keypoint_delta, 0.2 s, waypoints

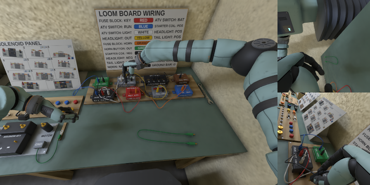R -59 373 429, -23 95 -18, -78 -7 62, 2, tips 12 28 104, 13 47 105, 5 38 53. L -253 400 240, 49 70 52, -77 7 63, 13, tips 15 -21 91, 15 -57 91, 5 -37 62. Base. Head -5 43. Camera 544, 1 75 67, 100 -1 0

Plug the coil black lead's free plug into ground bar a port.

R523501530514505520522506515t502512496i503488495m500500500 L499500501497500502504500496t500500500i500500500m500500500 B500500500
